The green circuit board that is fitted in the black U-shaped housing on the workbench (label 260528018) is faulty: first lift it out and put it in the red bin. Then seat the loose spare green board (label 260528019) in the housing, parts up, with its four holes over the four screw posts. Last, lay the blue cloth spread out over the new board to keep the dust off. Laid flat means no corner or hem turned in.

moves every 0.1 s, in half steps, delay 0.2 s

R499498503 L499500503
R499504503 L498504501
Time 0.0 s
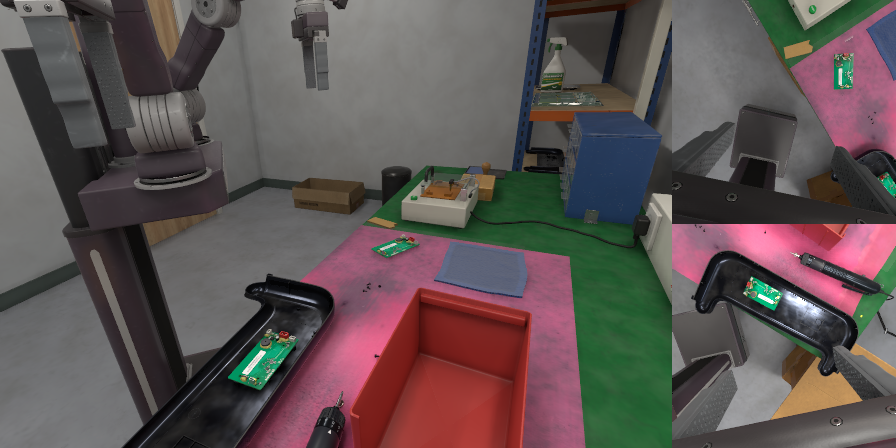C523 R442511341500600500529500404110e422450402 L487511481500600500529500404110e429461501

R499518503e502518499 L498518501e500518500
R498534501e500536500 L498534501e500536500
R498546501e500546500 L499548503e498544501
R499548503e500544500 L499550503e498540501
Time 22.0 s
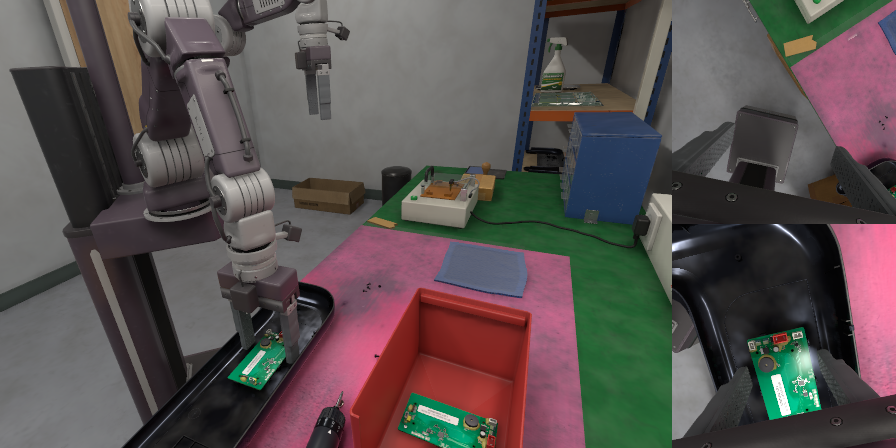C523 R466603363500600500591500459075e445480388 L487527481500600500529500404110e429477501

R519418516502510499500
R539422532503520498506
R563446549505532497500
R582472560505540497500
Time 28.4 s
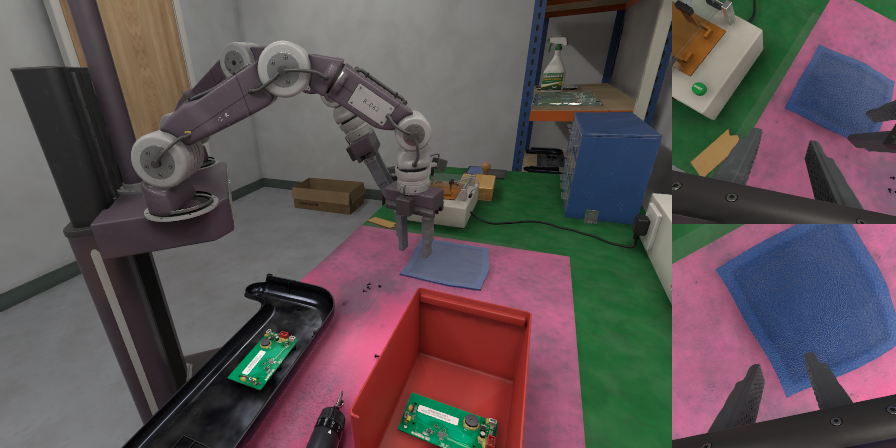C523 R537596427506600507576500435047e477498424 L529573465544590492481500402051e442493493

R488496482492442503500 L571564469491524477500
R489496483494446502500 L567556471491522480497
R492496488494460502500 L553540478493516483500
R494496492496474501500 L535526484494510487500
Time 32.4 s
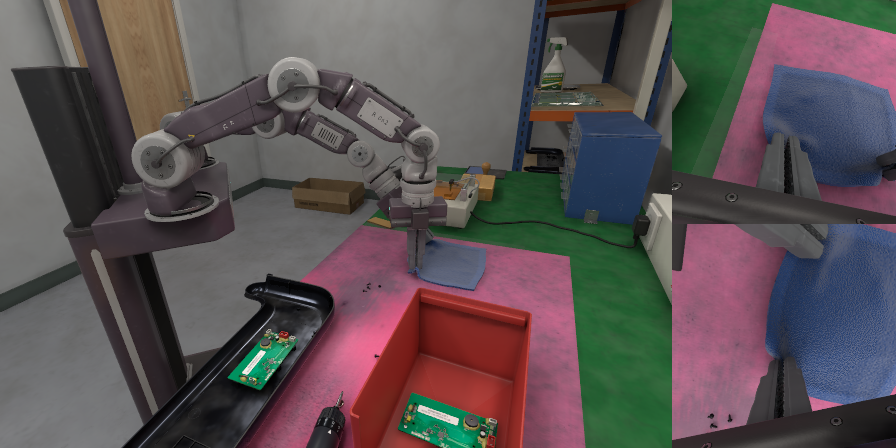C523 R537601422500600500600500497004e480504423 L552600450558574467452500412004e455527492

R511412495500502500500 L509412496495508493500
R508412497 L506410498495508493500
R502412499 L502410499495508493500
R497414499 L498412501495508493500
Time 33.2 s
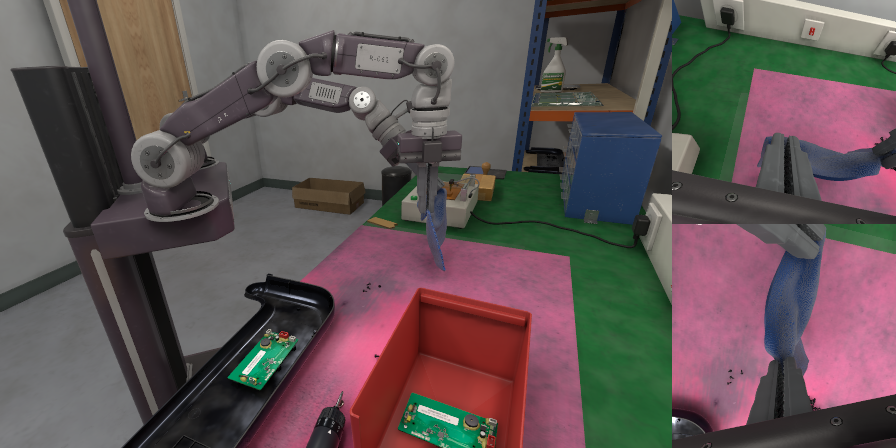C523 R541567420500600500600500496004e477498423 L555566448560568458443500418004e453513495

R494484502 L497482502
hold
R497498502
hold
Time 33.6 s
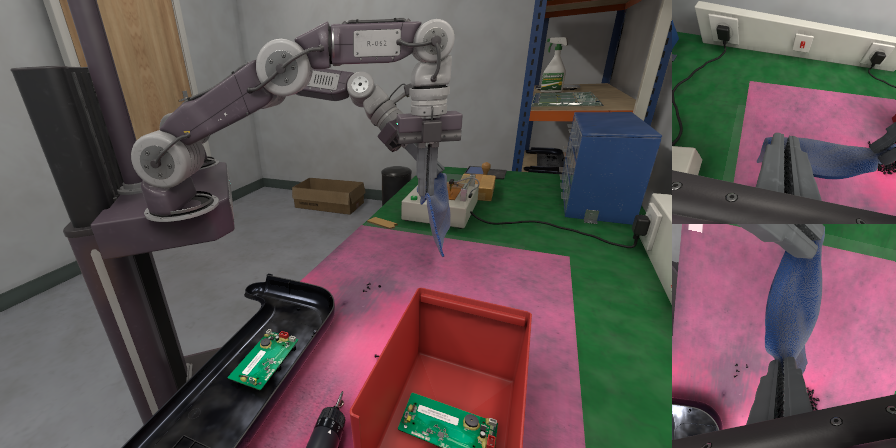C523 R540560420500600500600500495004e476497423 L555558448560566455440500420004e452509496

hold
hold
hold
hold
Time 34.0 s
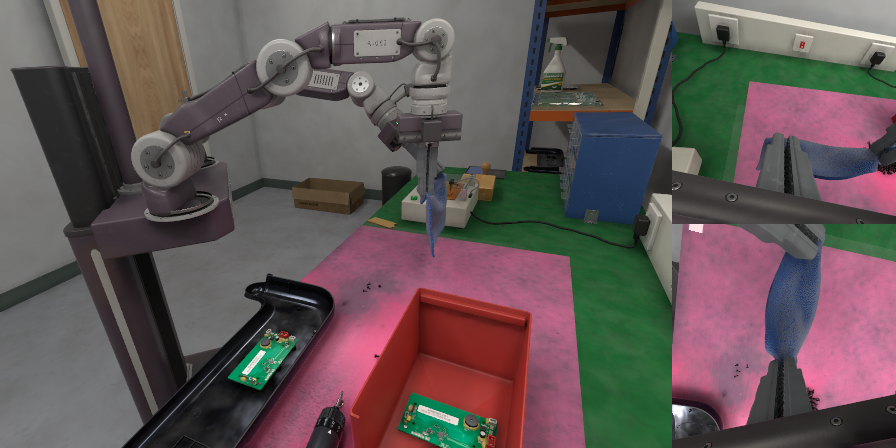C523 R540560420500600500600500495004e477498423 L555558448560566455440500420004e452509496

hold
hold
hold
hold
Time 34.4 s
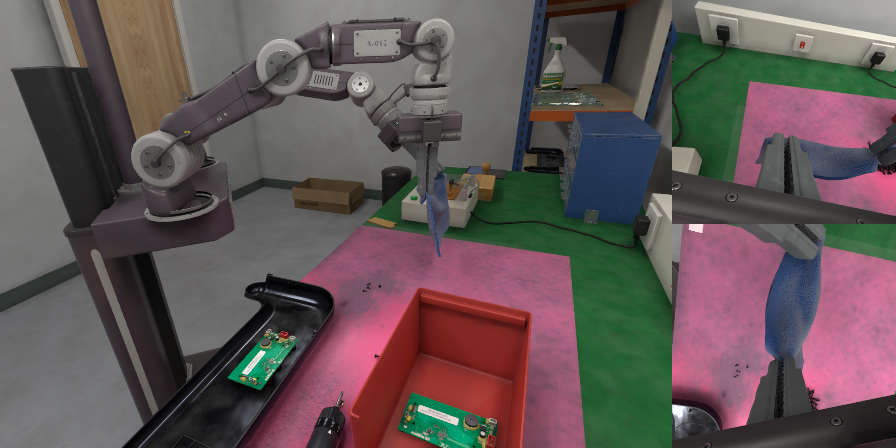C523 R540560420500600500600500495004e477498423 L555558448560566455440500420004e452509496

hold
hold
hold
hold
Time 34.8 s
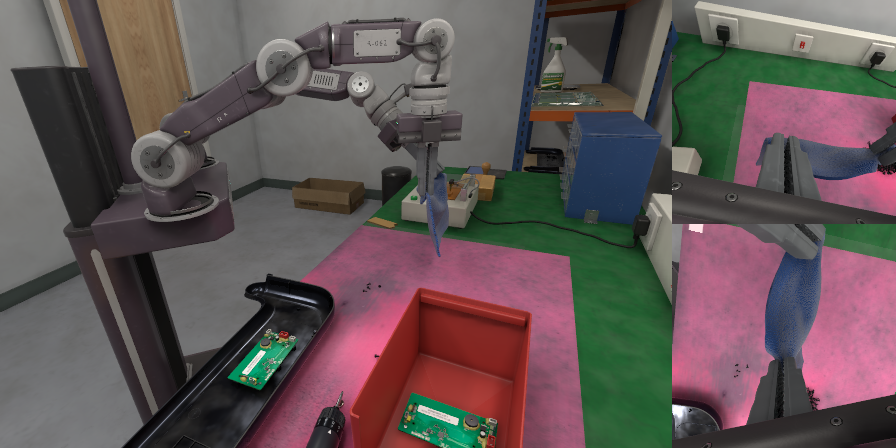C523 R540560420500600500600500495004e477498423 L555558448560566455440500420004e452509496

hold
hold
hold
hold
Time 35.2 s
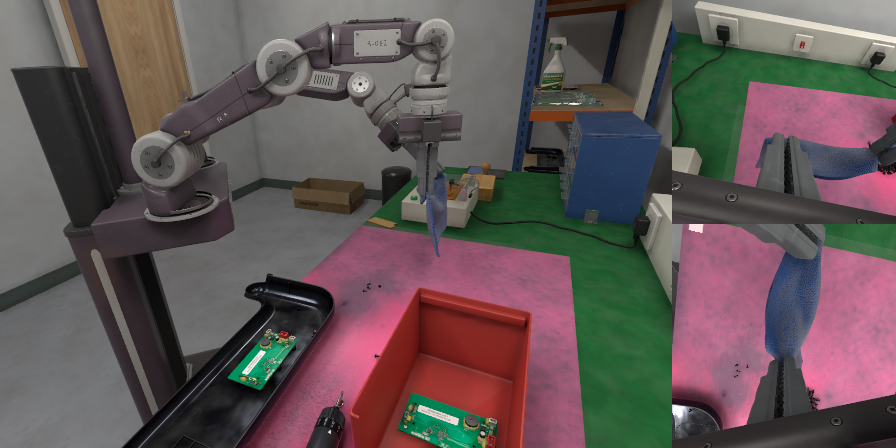C523 R540560420500600500600500495004e477498423 L555558448560566455440500420004e452509496

hold
hold
hold
hold
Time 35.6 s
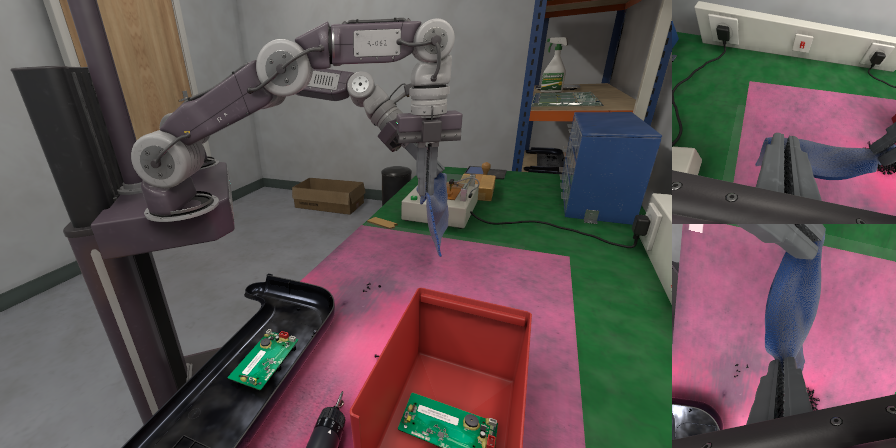C523 R540560420500600500600500495004e477498423 L555558448560566455440500420004e452509496

hold
R492498491 L489498491
R484496480 L480498477500502500500
R471496464 L467496459499504498500
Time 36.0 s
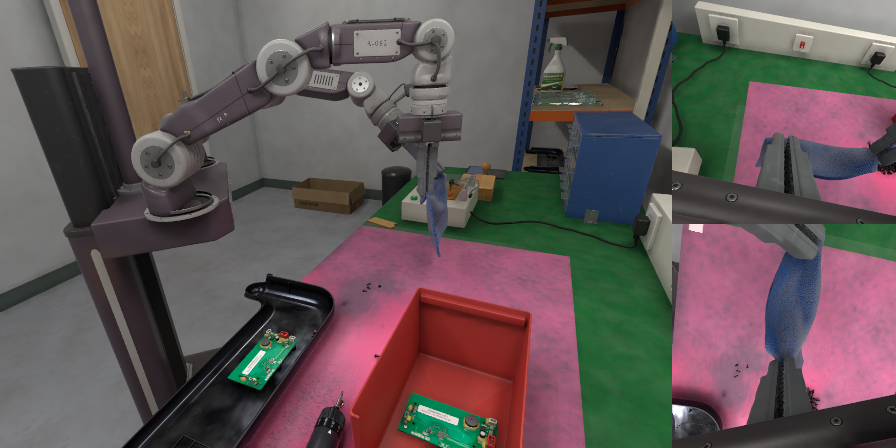C523 R540560420500600500600500495004e477498423 L555558448560566455440500420004e452509496

R461496449 L458496446499508498500
R451494432 L449494433499508498500
R444494422 L444494422498510497500
R442496419498498501500 L441496417498510497500
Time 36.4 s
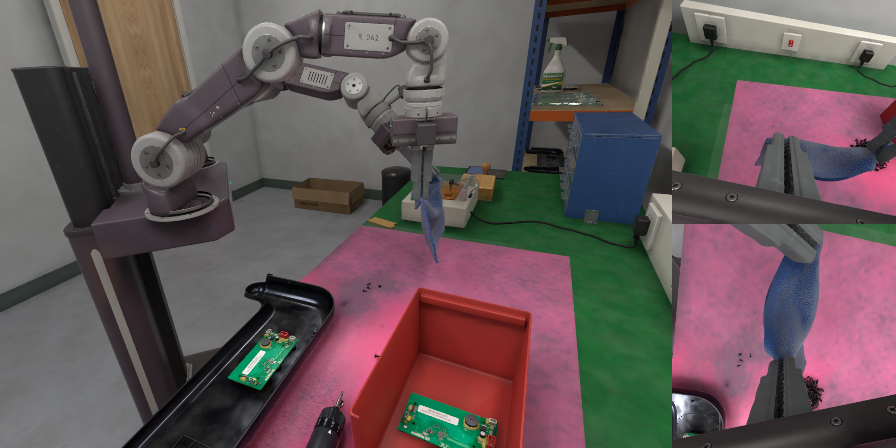C523 R537560415500600500600500495004e472490419 L550558442559566454439500421004e449504493

R441496417 L439496418499510498500
R441496417 L441496417497510499500
R441496417 L441496417496510498500
R441496417 L441496417498510497500
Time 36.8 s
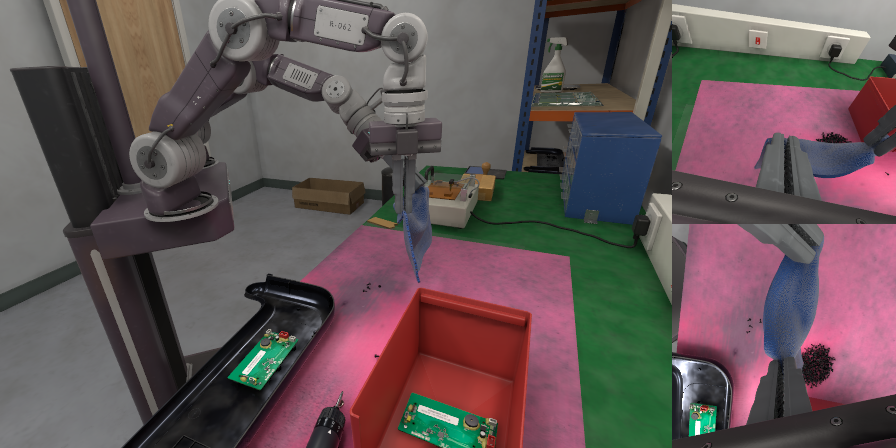C523 R524559396500600501600500496004e463482412 L538557423557564449433500425004e443499486

R441496417 L439498418498510497500
R441498417 L441498417496510498500
R441498417 L441498417496512498500
R442498419 L441498417498512497500
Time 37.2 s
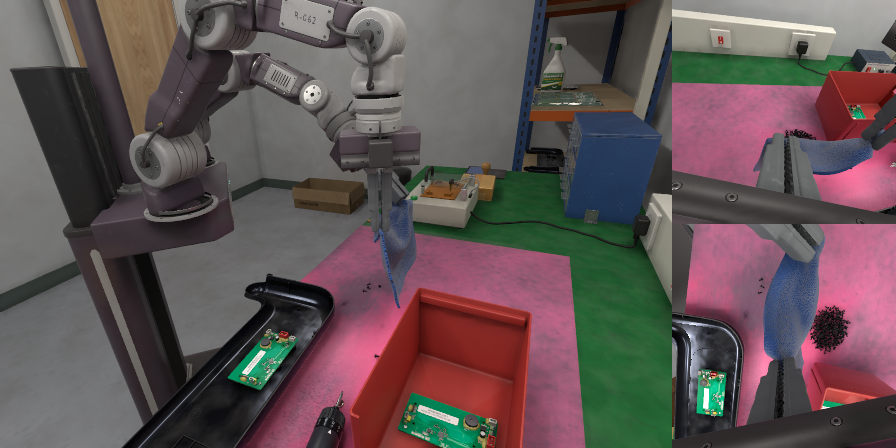C523 R512559378500600501600500496004e455478405 L526557405555562444428500430004e438497479

R442498419 L440498415498510497500
R441500417498498501500 L440496415496510498500
R441500417 L441498417496510498500
R442500416 L441500417496510498500
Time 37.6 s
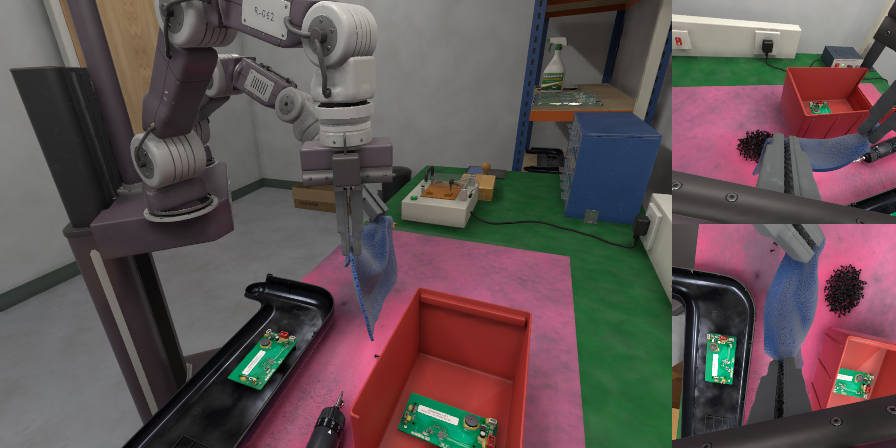C523 R500559360500600501600500496004e450477398 L513557387552560439423500436004e433500471

R442502419 L440502420496510498500
R443510430 L443508430497512499500
R445518448 L445518448501516502500
R451532478 L448534477508520504500
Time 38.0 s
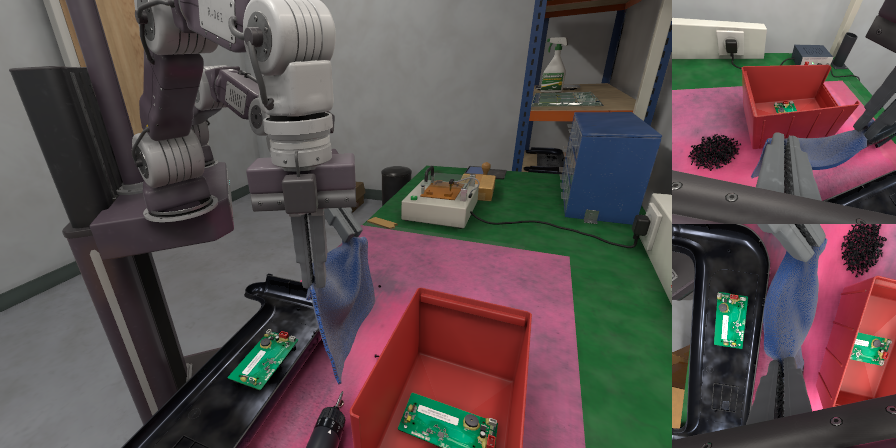C523 R488560342500600501600500497004e446480389 L501558369548558434419500441004e429506463

R455542504 L451544502512524507500
R453542520 L450544519510522508500
R448538526 L448538526509518506500
R446534527 L446536527508516504500
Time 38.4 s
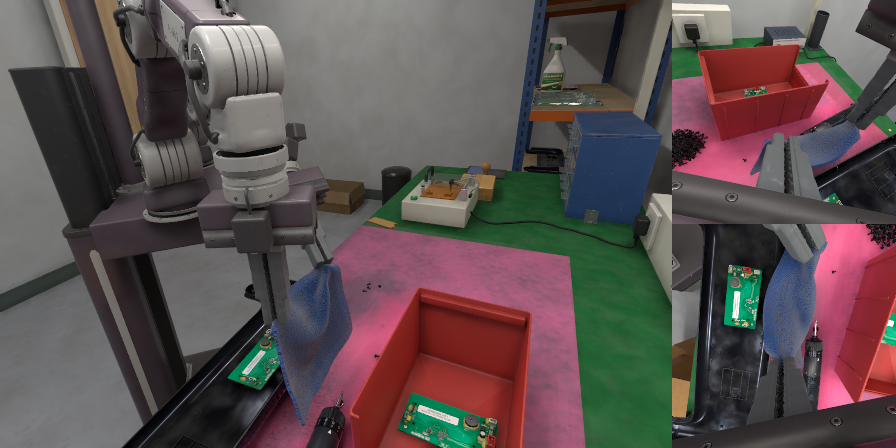C523 R478565335500600500600500497004e442480386 L492563362539562432413500450004e427510460

R445534526500500500500 L445536526509516503500
R449538525 L446540524509516503500
R453544523 L451546524509516503500
R459550521 L457552522509516503500
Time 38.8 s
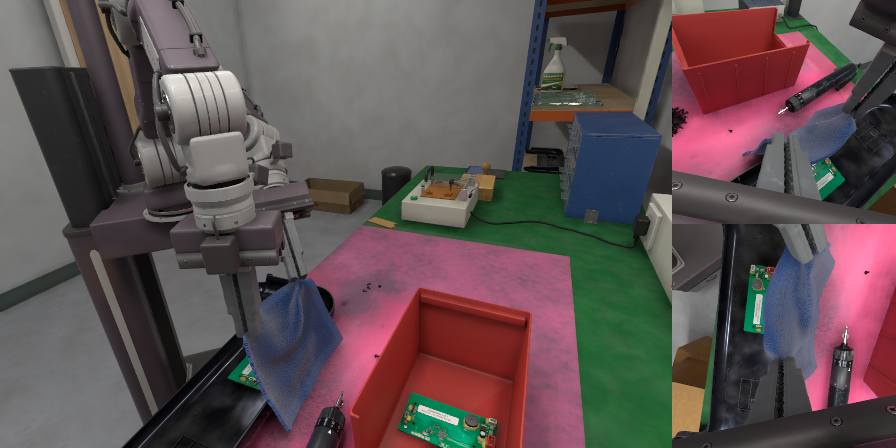C523 R466575341500600500600500497004e437476389 L479573367527568432407500463004e426503462

R464552518 L462554519509516503500
R468550517 L465552516509516503500
R470546516 L467548515509516503500
R471542515 L470546516509518503500
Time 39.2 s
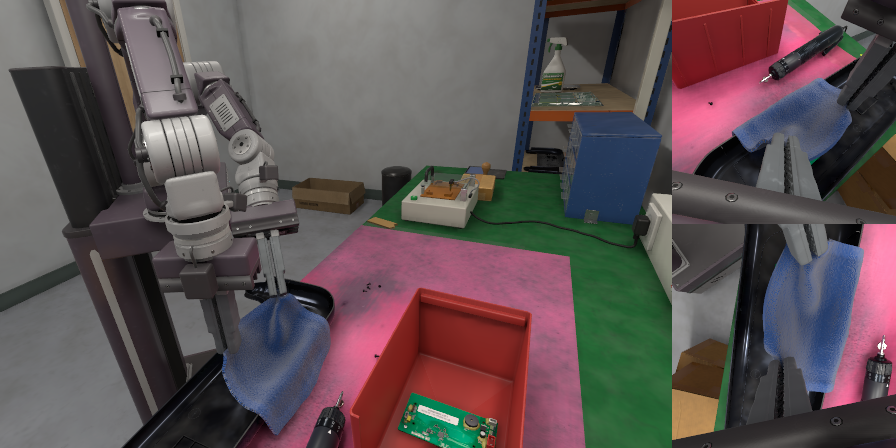C523 R457585345500600500600500497004e434475388 L470583371518573434404500474004e425503462

R473538514 L471542515509516503500
R476532511 L477534513508514502500
R482524510500500500520 L482524510507510500520
R490512507 L488512508504506499500
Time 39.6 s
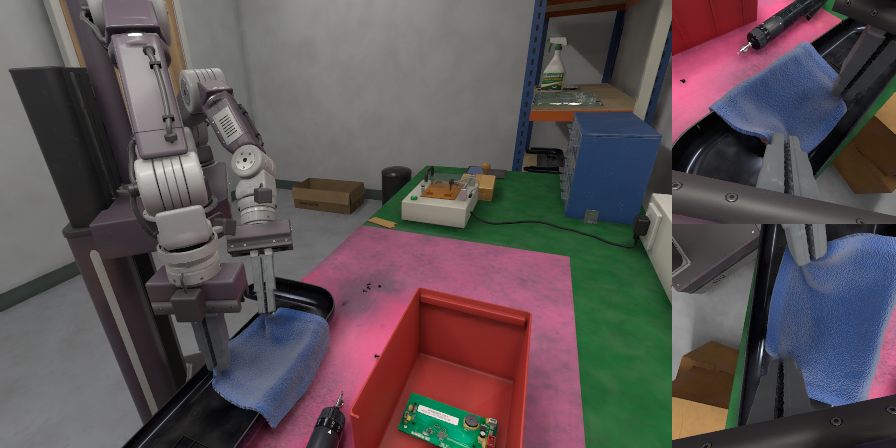C523 R452594347500600500600500497004e434477385 L465592373510577437401500484004e426507461

hold
L499500503
hold
hold
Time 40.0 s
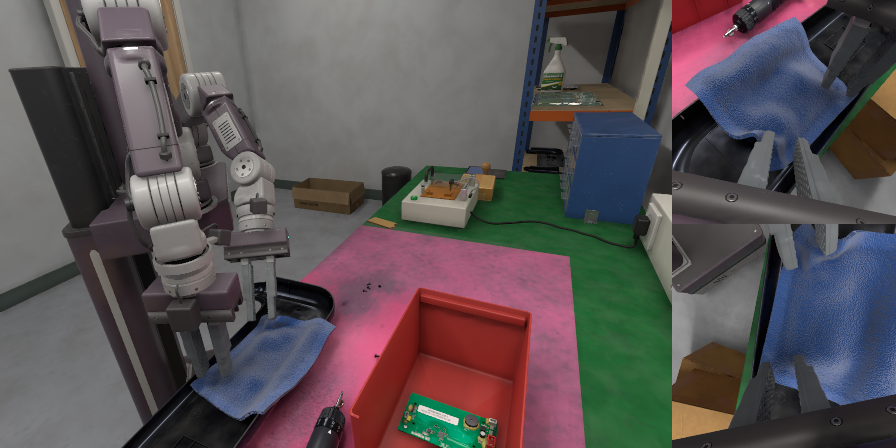C523 R449598349500600500600500497024e433478383 L461597375506580440401500490024e426508460

hold
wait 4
R499484498500500500505 L502486506500500500505
R498468494500500500516 L504472509500500500514
R501454484 L506458515
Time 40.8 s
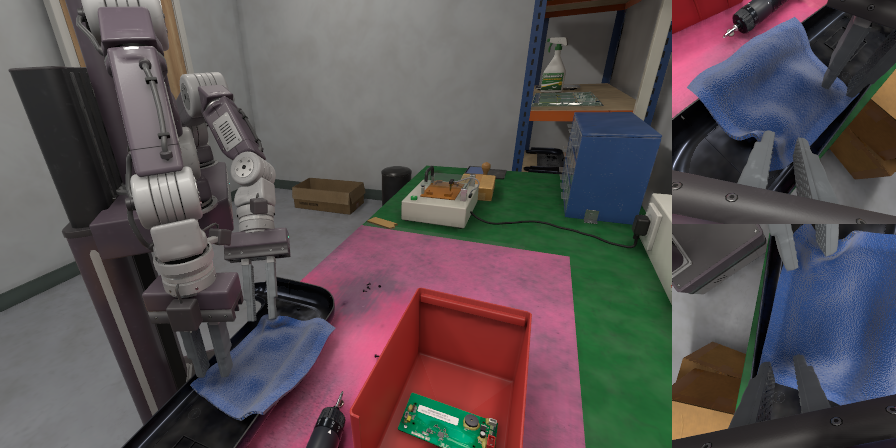C523 R449598349500600500600500497024e433478383 L462597375506580440401500490024e426508460

R508446473500500500517 L507448522500500500518
R517436457 L513438533
R523432445500500500516 L518430541500500500517
R527430440 L519426545
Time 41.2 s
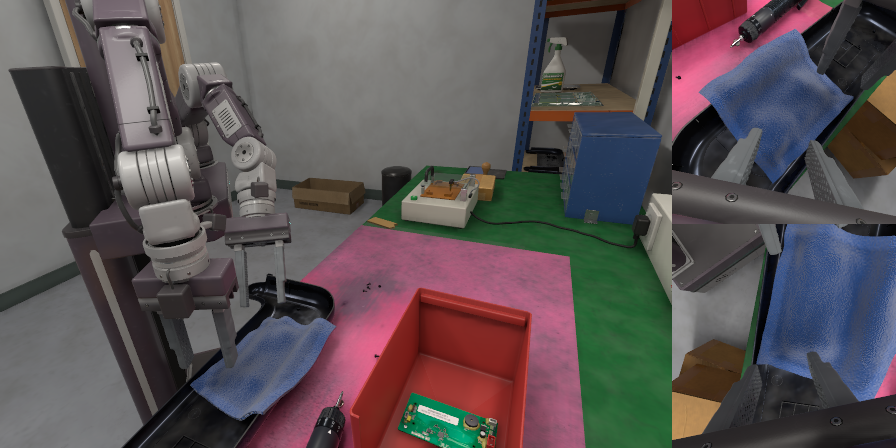C523 R449591346500600500600500497053e431476386 L462591377506580440401500490051e426502463

R525434444500500500507 L518430544500500500507
R519448458 L513446533
R514464471 L509464523
R507482485 L505482514
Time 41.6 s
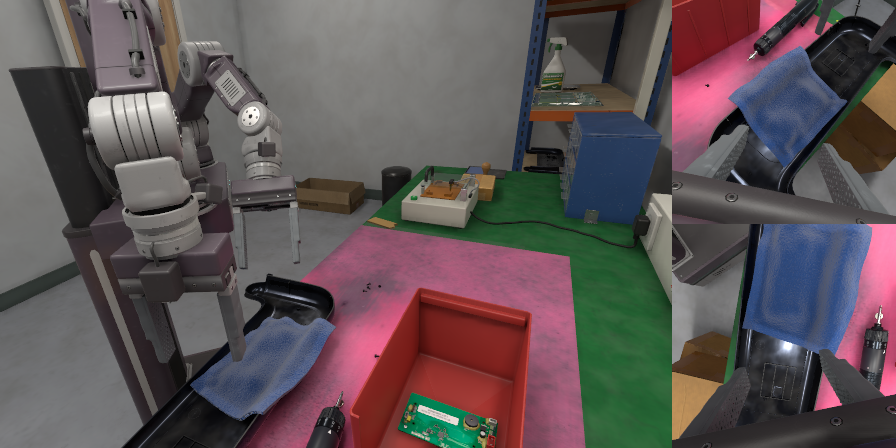C523 R454575333500600500600500497080e432477385 L467574386507580440401501490080e425491471

hold
hold
hold
hold
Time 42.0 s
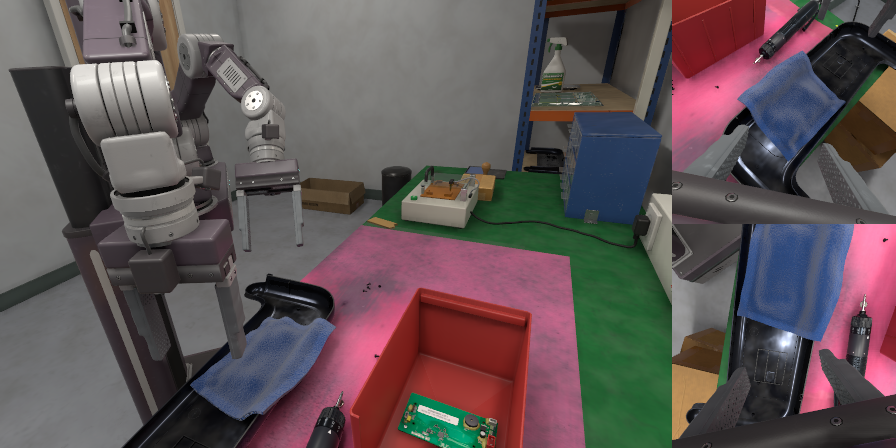C523 R456571329500600501600500497080e433478383 L468569389506580440401500490080e425488473

hold
hold
R501498502
hold
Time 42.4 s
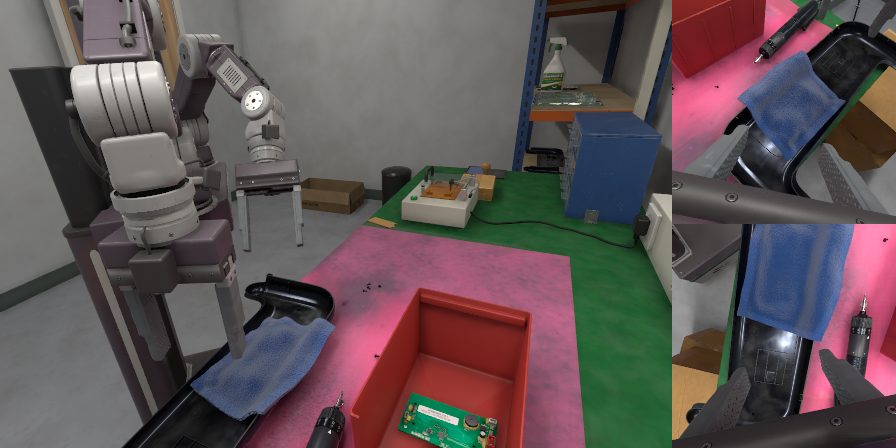C523 R456571329500600500600500497080e433478383 L468570389506580440401500490080e425489473

hold
hold
hold
hold
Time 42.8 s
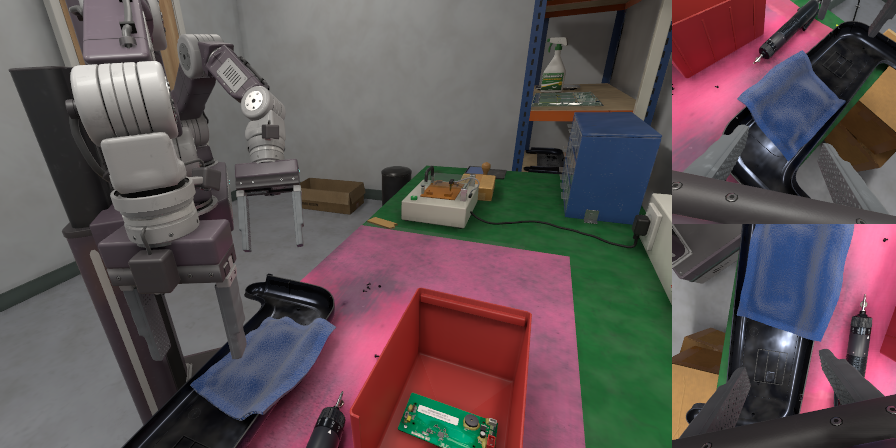C523 R456571329500600500600500497080e433478383 L468570389506580440401500490080e425489473

done
